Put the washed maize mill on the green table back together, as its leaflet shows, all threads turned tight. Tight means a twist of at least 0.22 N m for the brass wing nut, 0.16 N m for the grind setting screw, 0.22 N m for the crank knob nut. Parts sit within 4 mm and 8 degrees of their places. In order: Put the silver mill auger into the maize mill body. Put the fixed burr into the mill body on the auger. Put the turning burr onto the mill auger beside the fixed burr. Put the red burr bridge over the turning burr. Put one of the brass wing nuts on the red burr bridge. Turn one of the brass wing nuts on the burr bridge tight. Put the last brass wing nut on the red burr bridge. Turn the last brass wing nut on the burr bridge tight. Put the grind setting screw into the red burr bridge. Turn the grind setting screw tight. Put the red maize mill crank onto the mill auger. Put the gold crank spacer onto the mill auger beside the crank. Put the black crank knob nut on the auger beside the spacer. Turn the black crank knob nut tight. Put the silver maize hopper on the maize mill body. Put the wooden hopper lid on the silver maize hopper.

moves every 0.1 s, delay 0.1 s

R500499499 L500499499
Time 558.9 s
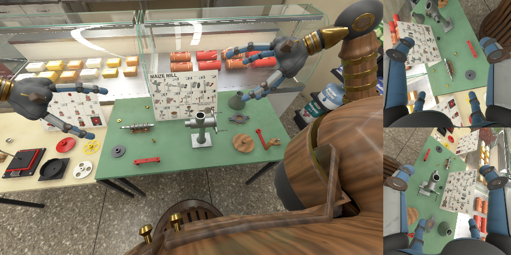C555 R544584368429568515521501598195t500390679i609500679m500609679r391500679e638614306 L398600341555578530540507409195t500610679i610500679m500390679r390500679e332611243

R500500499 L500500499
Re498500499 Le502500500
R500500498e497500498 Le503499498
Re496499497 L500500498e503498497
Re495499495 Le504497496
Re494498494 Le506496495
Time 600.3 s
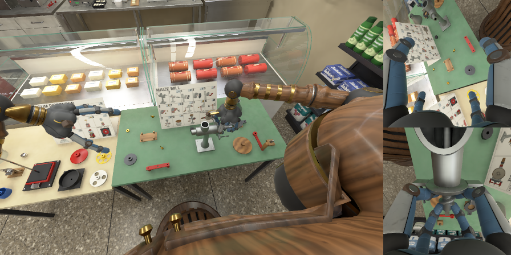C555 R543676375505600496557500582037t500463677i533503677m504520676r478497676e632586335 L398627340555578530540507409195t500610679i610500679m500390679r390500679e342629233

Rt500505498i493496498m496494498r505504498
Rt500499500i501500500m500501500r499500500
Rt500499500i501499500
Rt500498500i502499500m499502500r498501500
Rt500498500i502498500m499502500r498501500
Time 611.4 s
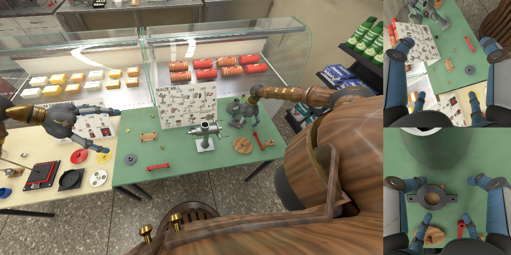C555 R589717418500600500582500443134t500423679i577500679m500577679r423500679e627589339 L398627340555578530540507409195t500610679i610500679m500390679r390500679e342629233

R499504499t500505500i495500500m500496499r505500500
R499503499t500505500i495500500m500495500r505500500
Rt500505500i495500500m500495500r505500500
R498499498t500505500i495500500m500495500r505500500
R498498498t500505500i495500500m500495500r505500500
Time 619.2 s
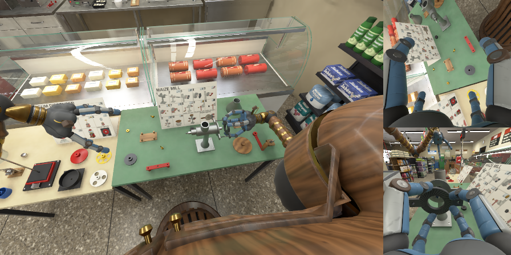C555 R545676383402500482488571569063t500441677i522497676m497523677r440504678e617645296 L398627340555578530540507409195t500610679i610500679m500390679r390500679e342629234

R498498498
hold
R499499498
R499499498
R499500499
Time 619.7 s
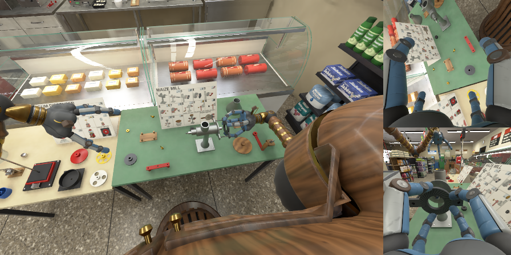C555 R544676383402500482488571569063t500441677i522497676m497524677r440504678e617645295 L398627340555578530540507409195t500610679i610500679m500390679r390500679e342629234

R499499500
hold
R499498499
hold
R498498499
R497498498
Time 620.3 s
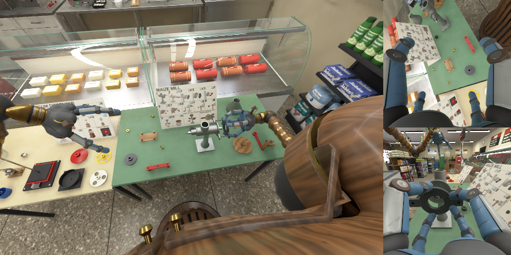C555 R544676383402500482488571569063t500441677i522497676m497524677r440503678e617645296 L398627340555578530540507409195t500610679i610500679m500390679r390500679e342629234

R497499498
R497500498
R496499498
R495499498
R495499498
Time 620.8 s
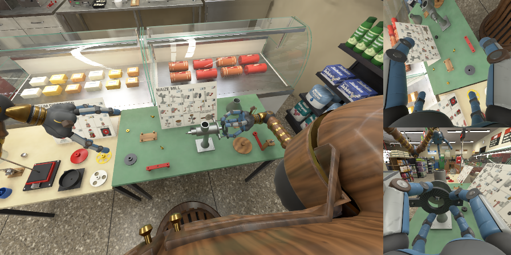C555 R542676382402500482488571569063t500441677i522497677m497524677r440503678e616646295 L398627340555578530540507409195t500610679i610500679m500390679r390500679e342629234

R495498498e501498503
R494498498t499524493m521470480r537477486
R494499498
R495499498
R495499498
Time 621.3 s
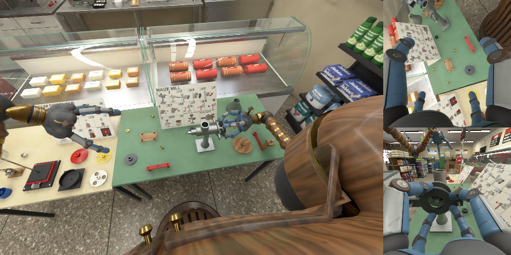C555 R539677382402500482487571569063t500441677i522497677m497524677r440503678e616646295 L398627340555578530540507409195t500610679i610500679m500390679r390500679e342629234

R495499498
R495499498
R495498498
R494498498
R494499498
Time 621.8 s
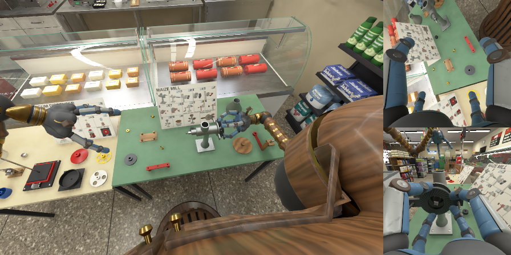C555 R536676381402500482487571569063t500441677i522497677m497524677r440503678e615647294 L398627340555578530540507409195t500610679i610500679m500390679r390500679e342629234

R495499498
R495499498
R495499498
R495499498
R495499498
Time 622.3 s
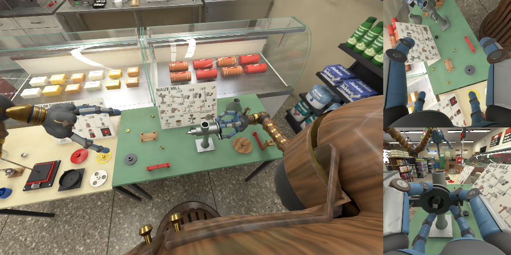C555 R533677381402500482488571569063t500441677i522497677m497524677r440503678e614648294 L398627340555578530540507409195t500610679i610500679m500390679r390500679e342629234

R496499498
hold
R499499499
hold
Rt499523493i471518480m518470480r537480486
Rt500511498i485508492m508484492r519491496
Rt500499500i499500500m500499500r500500501
Ri501500500m500501500r499500500
Rt500499500i502501500m501502500r499499500
Rt500499500i502501500m502502500r499499500
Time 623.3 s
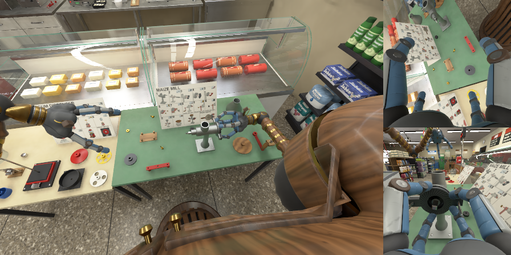C555 R532677381402500482488572569067t500438677i523496677m496525678r438504679e614648293 L398627340555578530540507409195t500610679i610500679m500390679r390500679e342629234

Rt500497500i503501500m502503500r498499500
Rt500490501i517503501m503516501r491497500
R500499499t500483501i527503501m504531500r484496500
Rt500489501i529502501m503532500r488497500
Rt500497500i525501501m501525500r496499500
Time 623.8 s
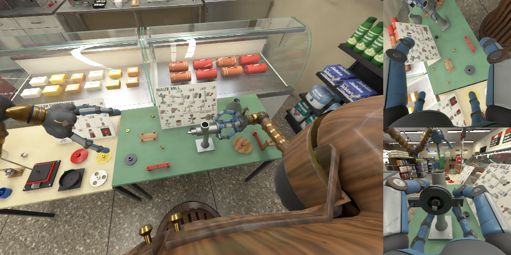C555 R532677381402500482488572569093t500428678i539499678m499541678r429502679e614648293 L398627340555578530540507409195t500610679i610500679m500390679r390500679e342629234

Rt500503500i517501500r503500500
Rt500504500i510501500r505500500
Rt500505500r505500500
Rt500505500r505500500
Rt500505500r505500500
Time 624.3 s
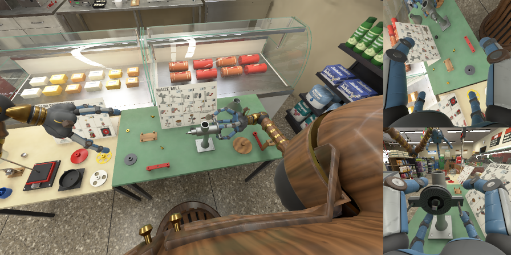C555 R532677381402500482488572569118t500427679i565500678m500565678r427500679e614648293 L398627340555578530540507409195t500610679i610500679m500390679r390500679e342629234

Rt500504500r505500500
Rt500504500
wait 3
R501499499
hold
R503499499
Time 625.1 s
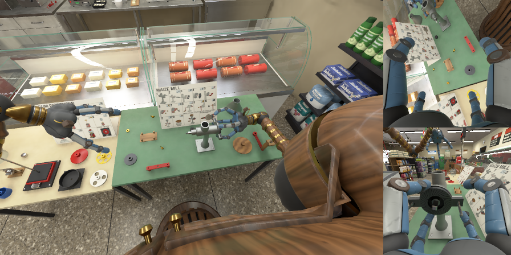C555 R532677381402500482488572569111t500434679i565500678m500565678r433500679e614648293 L398627340555578530540507409195t500610679i610500679m500390679r390500679e342629234

R505499500
R510499501
R515499501e507493506
R519500502e508492507
R521499503e505494507
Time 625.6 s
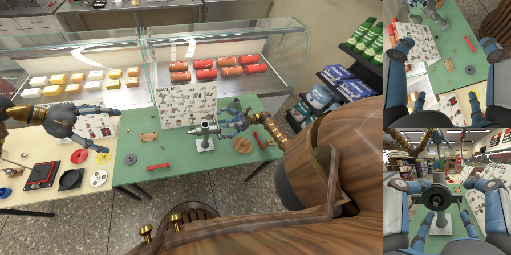C555 R537676382402500483488572569111t500434679i565500678m500565678r433500679e616647294 L398627340555578530540507409195t500610679i610500679m500390679r390500679e343629234

R516499502
hold
hold
hold
hold
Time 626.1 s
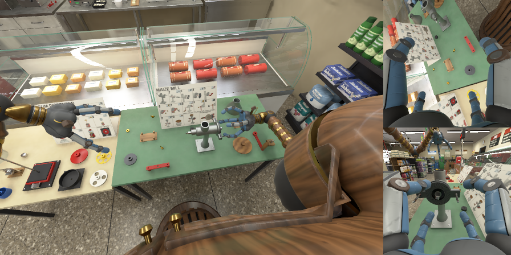C555 R543676383402500483488572569111t500434679i565500678m500565678r433500679e617645296 L398627340555578530540507409195t500610679i610500679m500390679r390500679e342629234

hold
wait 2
R505496500500500499500t500503500i497500500m500497500r503500500 L497495498500499500500t500497500i496500500m500504500r504500500
R510492502t500509500i491500500m500491500r509500500 L492490496499497501500t500491500i491500500m500509500r509500500
R517483504501500499500t500512500i488500500m500489500r512500500 L482488494499492504500t500488500i488500500m500512500r512500500
R520473507501500498500t500512500i488500500m500489500r512500500 L472488493499488506500t500490500i489500500m500511500r511500500
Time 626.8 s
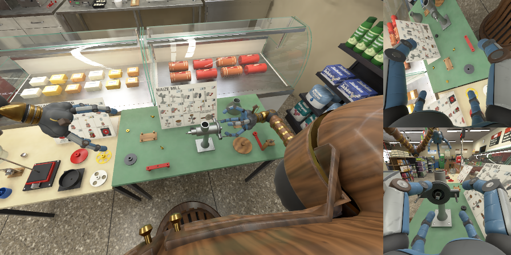C555 R546674383402501482488572569100t500440679i560500678m500560678r439500679e618644296 L395624340552579531544506410186t500603679i603500679m500397679r397500679e341627233

R513461511500500497500t500512500i489500500m500489500r512500500e517480509 L463491492500484508500t500493500i489500500m500511500r511500500
R498453513500500496500t500512500i489500500m500489500r512500500e517478511 L458496491501480511500t500495500i489500500m500511500r511500500
R481453512501500495500t500512500i489500500m500489500r512500500e513481511 L454500490501479512500t500495500i489500500m500511500r511500500
R468458509501500494500t500512500i489500500m500489500r512500500 L453503489500479512500t500494500i489500500m500511500r511500500
R458465506500500494500t500510500i489500500m500489500r512500500 L452506488497479512500t500492500i489500500m500511500r511500500
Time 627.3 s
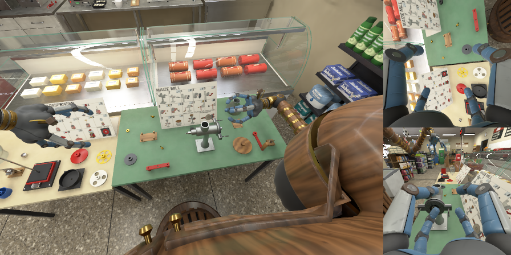C555 R545652390402509482494572569064t500460679i543500679m500544678r457500679e626634300 L372622336524586545570517430156t500591679i585500679m500415679r415500679e337622223

R452471503501501493500t500505500i490500500m500490500r505500500 L452507487495479511500t500491500i489500500m500511500r511500500e486473478
R449478500501501493500t500503500i495500500m500496500r505500500 L451507485495478510500t500491500i488500500m500512500r512500500e486470478
R448482497501501493500t500501500i499500500r501500500e501489517 L451507481494477509500t500491500i488500500m500512500r512500500e490477484
R447487495501501492500t500507497i492500496m500492496r510500496e500488519 L452506478494477508500t500491500i488500500m500512500r512500500e489471483
R446491493502501491500t500501500i499500500m500498500r502500500e498486523 L455505476494477507500t500491500i488500500m500512500r512500500e490471484
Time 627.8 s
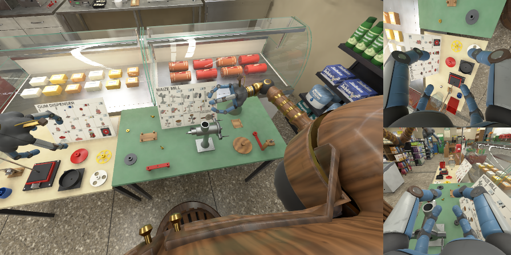C555 R518640391405524482505571570046t500468679i533500679m500534678r466500679e629627308 L344626328489592539589526462125t500577679i567500679m500433679r433500679e332611211

R446495491502501491500t500503499i494500498m500495498r506500498e496485526 L462503475496478506500t500491500i488500500m500512500r512500500e494478485
R447499490502501490500t500508496i487500494m500488495r513500494e495482529 L471502478499480505500t500488500i488500500m500512500r512500500e495477484
R448503488502501489500t500499500i500500501m500501500r500499500e492479533 L483500484501485504500t500488500i487500500m500513500r513500500e496482489
R448505487502501489500t500495502i506500503m500505503r494500503e489476537 L493499490501490503500t500488500i487500500m500513500r513500500
R449507486502501488500e486473541 L499500496501495501500t500487500i487500500m500513500r513500500
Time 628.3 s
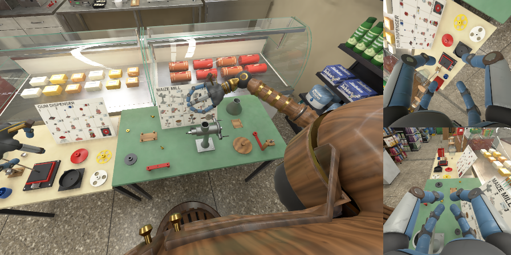C555 R489640386411543483519567572033t500473676i525500676m500526675r475500676e627617324 L327628317469591528594534494089t500560679i549500679m500451679r451500679e329598201

R450510486502501488500e481470544 Lt500487500i494500500m500506500r506500500
R451512485503501488500i502500501 L501499499t500487500i495500500m500505500r505500500
R453514484503501487500 Lt500497499i497500499m500503499r503500499
R454515483503502487500 Lt500492497i485500495m500515495r515500495
R455516483503502487500e455467545 Lt500497500i499500500m500501500r501500500
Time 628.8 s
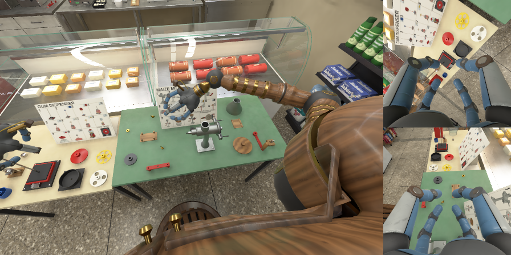C555 R462647378424564486534558574043t500469678i532500679m500531678r469500679e615600348 L327628316468591527594534497062t500544679i538500679m500462679r462500679e330599200

R457519482504502487500e449470542 Lt500497501
R457521482504502487500e441477538 Lt500498501
R458522481504502487500
R460523481504502487500
R461525481504502487500e432497521
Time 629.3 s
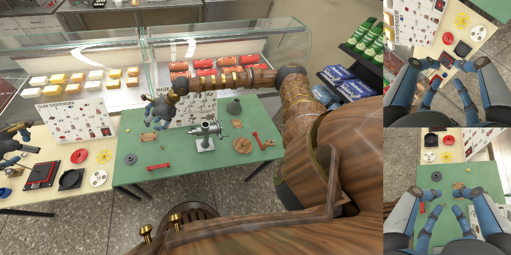C555 R438659369442581492549543576043t500469678i532500679m500531678r469500679e586586369 L327628316468591527594534497056t500538679i537500679m500463679r463500679e330599200

R461526480504502488500e430499516
R462528480504502489500e430502510
R464529479504502489500e429505504
R465530479504502489500e430507499
R466532480503501489500e430508494
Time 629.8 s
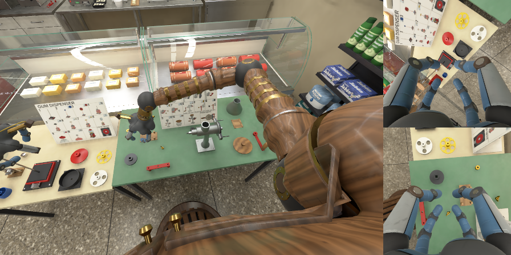C555 R417675358462592499559526576043t500469678i532500679m500531678r469500679e549586376 L327628316468591527594534497056t500538679i537500679m500462679r463500679e330599200

R467534480502501488500e430509489
R469534480502501487500e432509484
R472535481501501487500e433513478
R475535482500501487500e437514474
R481532485499500488500e446515473
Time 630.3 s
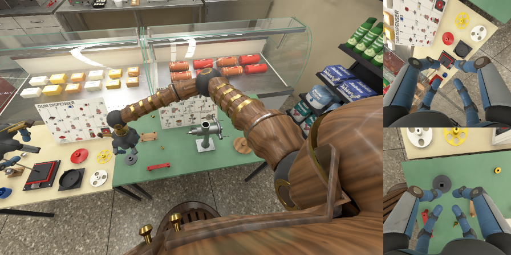C555 R401695348485599501565509576043t500469678i532500679m500531678r469500679e512591369 L327628316468591527594534497056t500538679i537500679m500462679r463500679e331598200

R487527490500500490500e457514474
R493520494500500493500e471511480
R498513496500500496500
R501506498
hold
